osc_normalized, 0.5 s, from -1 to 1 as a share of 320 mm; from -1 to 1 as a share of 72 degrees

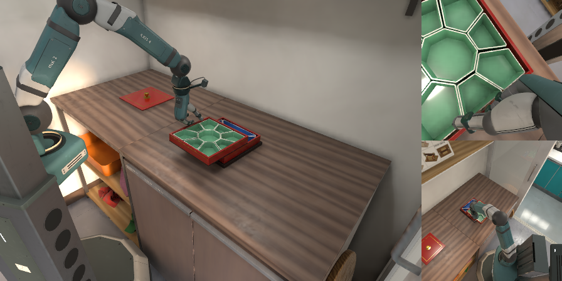R 433 -367 94, 57 -20 -80, -75 27 -60, 5, tips 51 24 124, 21 47 121, 5 40 64. Base. Camera -480 -671 640, 81 20 -56, 24 -97 1

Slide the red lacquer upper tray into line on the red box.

[0.000, 0.000, 0.000, 0.000, 0.000, 0.000, 1.00, 0.021, 0.018, -0.012, -0.005, -0.004, 0.002, 0.000, 0.000, 0.000, 0.000, 0.000, 0.000]
